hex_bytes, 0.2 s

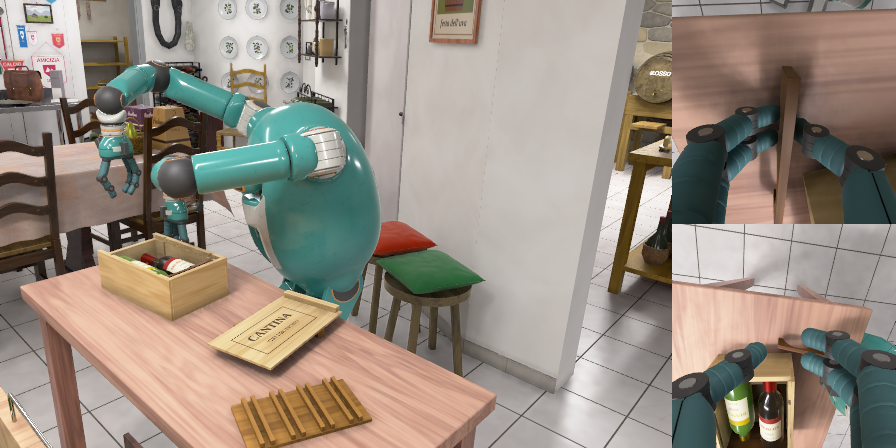R -563 403 1407, 0 100 2, 55 -1 83, 28, tips 0 -23 146, 12 22 146, -12 22 147. L -426 581 1422, 2 99 -10, 65 -9 -76, 6, tips 0 12 145, 12 -11 147, -12 -12 147. Base. Camera 1441, 1 33 95, 100 -3 0

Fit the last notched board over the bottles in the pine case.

800800800800800800C61800800800800800800800800800800800800800800800E6280082C8038007D88018007D8802800800800
